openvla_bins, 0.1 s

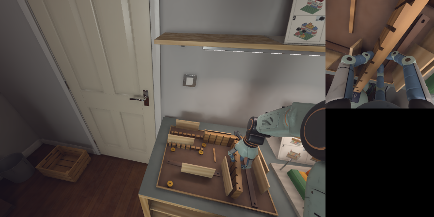R 395 275 680, 0 80 60, 92 23 -31, 30, tips 0 -24 147, 18 12 147, -18 12 147. Base. Camera 1573, 0 -80 -60

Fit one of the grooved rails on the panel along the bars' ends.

128 127 128 128 128 128 16 128 130 127 126 127 127 130 127 127 128 128 128
